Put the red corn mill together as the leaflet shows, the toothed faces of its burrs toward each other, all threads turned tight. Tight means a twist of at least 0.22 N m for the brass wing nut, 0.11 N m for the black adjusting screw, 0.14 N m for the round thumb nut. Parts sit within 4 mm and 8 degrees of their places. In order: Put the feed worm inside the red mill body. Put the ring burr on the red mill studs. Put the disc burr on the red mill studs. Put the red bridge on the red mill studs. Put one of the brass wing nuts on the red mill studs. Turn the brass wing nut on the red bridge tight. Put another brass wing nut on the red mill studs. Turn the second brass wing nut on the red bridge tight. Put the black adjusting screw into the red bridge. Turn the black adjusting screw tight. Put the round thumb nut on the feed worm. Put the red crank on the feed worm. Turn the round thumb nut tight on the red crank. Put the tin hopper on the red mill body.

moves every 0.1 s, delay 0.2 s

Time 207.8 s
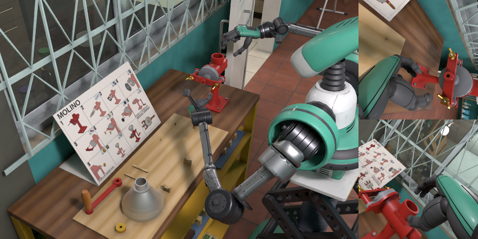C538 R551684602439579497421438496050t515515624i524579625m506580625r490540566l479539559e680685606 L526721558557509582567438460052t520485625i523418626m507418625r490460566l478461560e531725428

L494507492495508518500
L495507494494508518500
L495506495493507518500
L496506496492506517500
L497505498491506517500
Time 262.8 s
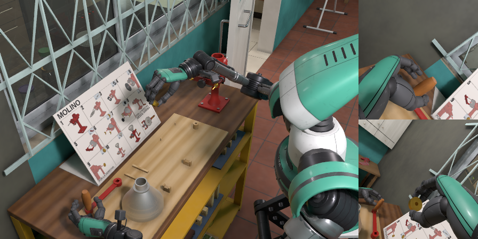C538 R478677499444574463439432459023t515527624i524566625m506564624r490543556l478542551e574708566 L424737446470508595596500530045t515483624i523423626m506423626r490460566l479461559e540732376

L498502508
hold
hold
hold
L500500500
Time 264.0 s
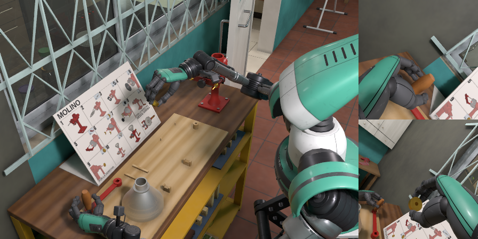C538 R478677499444574463439432459023t515527624i524566625m506564624r490543556l478542551e574708566 L423738449470508595595500530034t515479625i523429626m506429626r490460566l479461559e539732379

Lt500495500i500507500m500506500
Lt500495500i500507500m500506500
Lt499500500i500507500m500501500
Lt501487497i499506498m500506497r500500499
Lt502474491i498511495m499511494r500500497l500500498
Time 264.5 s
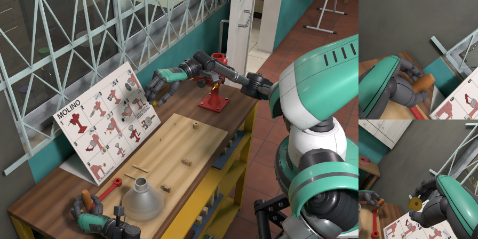C538 R478677499444574463439432459023t515527624i524566625m506564624r490543556l478542551e574708566 L423738449470508595595500530023t515475625i524438626m506437626r490460566l479461559e539732379

Lt504463485i498515493m499516492l501500497
Lt504465486m499515493r500500497
Li498517494m500516493r500500497l501499497
Lt501487495i497513495r500500497
Li497514495m500506498l500500498
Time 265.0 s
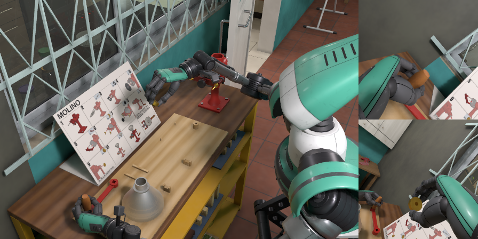C538 R478677499444574463439432459023t515527624i524566625m506564624r490543556l478542551e574708566 L423738449470509595595500530000t517455619i523446623m505449620r490460562l479461556e539732379

Lt500486494i497514494m499506498r500499497l500500498
Lt501483493i498514494m499506498l500500498
L500498500i497514494m499507497r500499497l500499498
L500495500t502482492l500499498
L500491499r500499498
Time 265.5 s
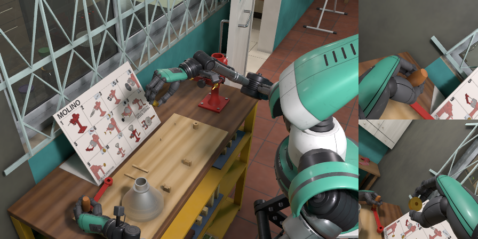C538 R478677499444574463439432459023t515527624i524566625m506564624r490543556l478542551e574708566 L423738449470509595595500530000t516457620i523448623m505451621r490459559l479460553e539732379

L500487499t502481492i498515494l500499499e495491487
L500485499500500501500i499515493m500507496r499499499e493487484
L501480500e490481480
L501476500e491482481
L503472503498501502500e500500498
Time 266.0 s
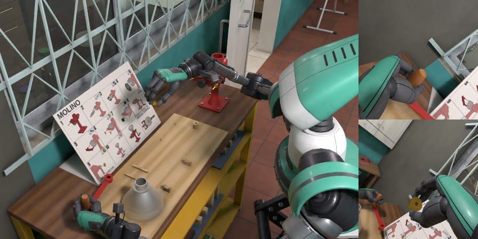C538 R478677499444574463439432459023t515527624i524566625m506564624r490543556l478542551e574708566 L423734449470509595595500530000t515457621i521448624m504453620r490457556l478458551e536727373

L504473503494500502500e508515513
L504472502491498503500e509516517
L505466503487496504500e505510515
L509462506484496506500t501481492i497513495m502507496
L512459507483496507500
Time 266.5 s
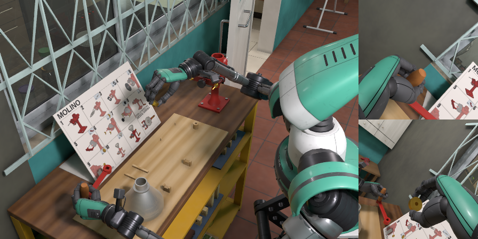C538 R478677499444574463439432459023t515527624i524566625m506564624r490543556l478542551e574708566 L424719450467519593595508532000t515457621i523449623m503453620r490457556l478458551e538730376

L513461508482496507500i497514494m500508495
Rt501519495i498489497m500493498 L515463509482496506500t500480491i496515493r500500499
L516465510482496507500t500479491m498508496
L517467511482496507500t500478490i494510495m498509495
L517467512482496507500i494509496
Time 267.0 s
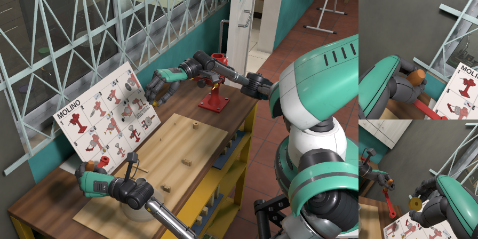C538 R478677499444574463439432459023t515527624i524566625m506565625r490543556l478542551e574708566 L430703452458540582590527533000t517457621i526452623m507454620r490457556l478458551e536729380

L518468512482496506500i494510496m499509494e488486503
L519468511482495507500i494511495e487484503
L519468511482495507500t501480491i495514493
L519469511482495506500
L519468512482495506500t501479491i497516493
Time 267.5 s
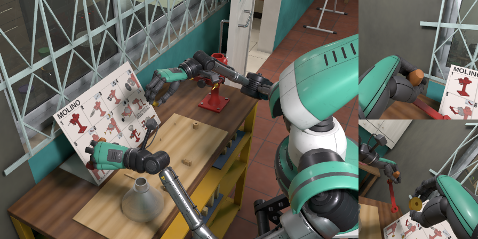C538 R478677499444574463439432459023t514527624i524566625m506565625r490543556l478542551e574708566 L439686457445558560582550528000t516457621i522450624m506455620r490457556l478458551e530723383

L520468512482495506500i500516492m499506497e482473504
L521467512482495507500t502478490e481466500
L521466510482495506500m499507497e482463502
L522464511482495506500t501478489i496514493m499508495e483458505
L522463512483494506500e484457508
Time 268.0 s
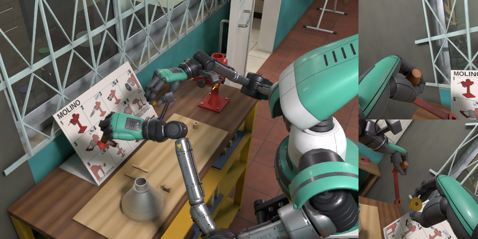C538 R478677499444574463439432459023t514527624i524566625m506565625r490543556l478542551e574708566 L448672462434565537574565518000t516457622i524451624m506455621r490457556l478458551e522709385

L522462512483494506500t502478490m499508495e487458514
Rt503519495m500492497 L523461512483494505500i495515493e491462519
L523461511484495505500e494463520
L521465510486495505500i495516492
L516471508489496503500i494516492m499508495
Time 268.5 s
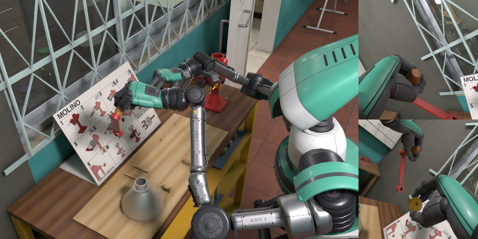C538 R478677499444574463439432459023t515527624i524566625m506565625r490543556l478542551e574708566 L459653466425565510565576504000t516457622i524451624m506456621r490457556l478458551e516688393

L512478506492497502500t502477490
L507488503
L503495500499500501500m499508495
Lt503477489i495517491m499509494
Li495518491
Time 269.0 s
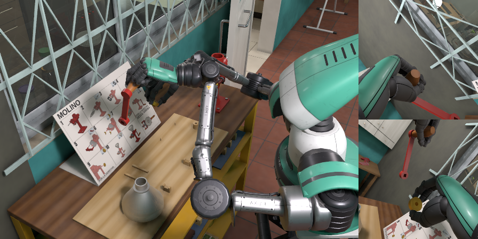C538 R478677499444574463439432459023t515527624i524566625m506565625r490543556l478542551e574708566 L465643469421562496562578496000t516457622i523451625m505456621r490457556l478458551e516680398

L500502500
L496512501500501498500t503477490
L491525502501503495500i495519490
L486536502501504494500t504477490
L484541502501505493500e502523489
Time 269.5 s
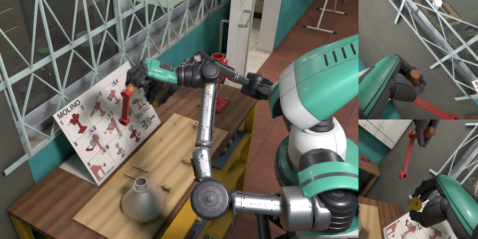C538 R478676499444574463439432459023t515527624i524566625m506565625r490543556l478542551e574708566 L463648469423564499564577495000t516458623i523451625m506457620r490457556l478458551e516683397

L484543502501505493500e502522489
L485543502502505492500e503521490
L485544503501505492500e504522491
L485542503501505493500e505520492
L485543503501505493500e505520492
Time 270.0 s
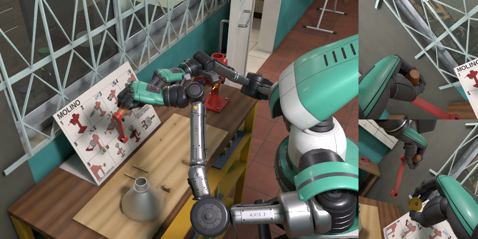C538 R478677499444574463439432459023t515527624i524566625m506565625r490543556l478542551e574708566 L456668471431572506572569491000t516458623i523451625m506457620r490457556l478458551e517695392

L484543502502505492500i495520489e505519493
L484543502502505492500e505518494
L485541502502505493500t505477489e506516495
L487537502501504494500e505513496
L489531502501504495500i494520489e504510498
